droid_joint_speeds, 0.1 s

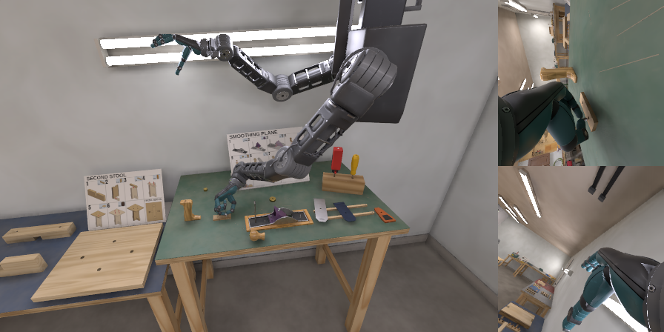R joints 67 -2 -43 78 1 -45 37, 720 127 648, 75 34 -57, 52 24 82, 96, tips 15 -12 123, 21 106 124, 4 106 125, -13 107 122. L joints 31 3 -57 48 -24 -94 55, 506 231 20, -34 71 -62, -91 -42 1, 0, tips 17 -35 106, 19 -54 108, 7 -44 68, -10 -41 61. Torso joints 597. Base. Camera 138 926 680, 29 -83 -47, -95 -30 -5

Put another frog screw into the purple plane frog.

[0.00, 0.00, 0.00, 0.00, 0.00, 0.00, 0.00, 0.00, 0.000, 0.000, 0.000, 0.000, 0.000, 0.000, 0.000, 0.000, 0.000, 0.000, 0.000, 0.000, 0.01, -0.02, 0.00, -0.05, 0.00, 0.03, 0.01, 1.00, 0.000, 0.000, 0.000, 0.000, 0.000, 0.000, 0.000, 0.000, 0.000, 0.000, 0.000, 0.000, 0.000, 0.000, 0.000, 0.00]
